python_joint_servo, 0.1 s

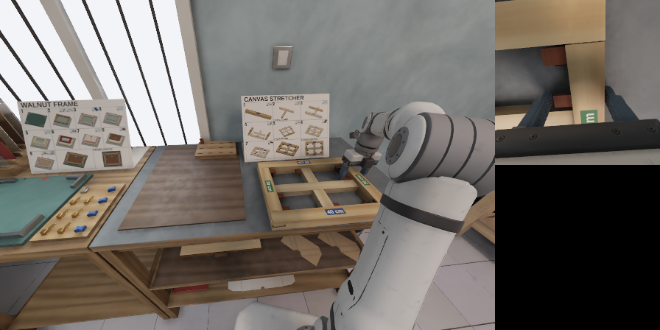R joints 17 22 88 1 70 -33, 585 -155 23, 0 1 -100, 28 -96 -1, 75. Torso joints 255. Base. Camera 9 166 461, 79 15 -60, 18 -98 0
arm.servo_j([0.292, 0.390, 1.538, 0.010, 1.213, -0.577])
arm.gripper.move(0.075)
torso.move(0.255)
base.move(0.000, 0.000, 0.000)

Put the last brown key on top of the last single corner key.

arm.servo_j([0.292, 0.381, 1.511, 0.011, 1.249, -0.577])
